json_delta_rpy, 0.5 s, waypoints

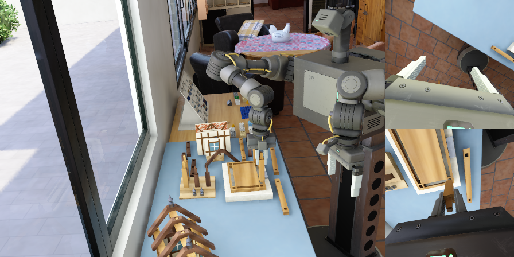R 393 -62 164, 0 0 -100, -88 47 0, 21. L 441 400 336, 0 0 -100, -26 -97 0, 110. Base. Camera 1198 1054 978, -38 -82 -42, -89 45 -10

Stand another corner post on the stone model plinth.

{"right": {"position": {"x": -0.4, "y": 0.4, "z": -15.3}, "grip": 0.00}}
